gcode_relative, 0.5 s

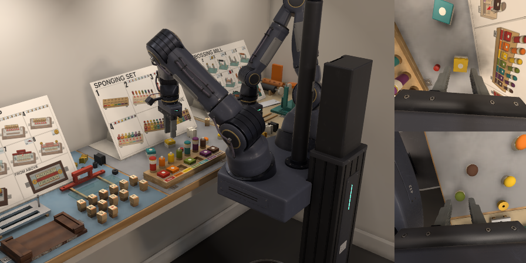R 273 -120 59, 1 0 -100, 100 -9 1, 33. L 483 84 61, 0 0 -100, 95 -31 0, 39. Base. Camera -776 1362 840, 61 -69 -40, -75 -66 1

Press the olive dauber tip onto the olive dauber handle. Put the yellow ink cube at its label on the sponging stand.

T1 G91 G1 X0.3 Y0.8 Z-37.1 A0.0 B0.2 C0.0 S32.9
T2 G91 G1 X0.5 Y0.9 Z-31.0 A0.0 B0.0 C-0.5 S38.9
